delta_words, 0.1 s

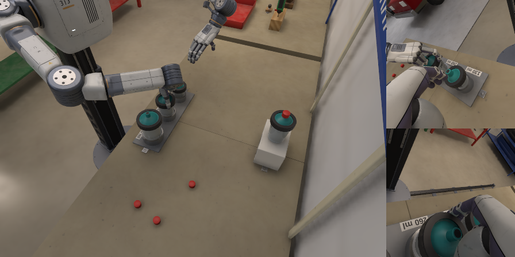R -122 717 739, 0 100 0, -31 0 95, 78, tips 15 0 125, 24 94 128, 6 92 125, -10 41 58, -22 41 52. L 37 637 946, 0 100 0, 80 0 60, 96, tips 15 20 118, 21 -114 120, 4 -115 121, -12 -115 117, -28 -112 97. Base. Camera 1731, 0 78 63, 100 1 0

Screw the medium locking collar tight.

R down 8 cw 30 close 15t503545494i499484502m500477496r500500499l500501498 L right 1 close 1t500500500i500500500m500500500r500500500l500500501 B500500500
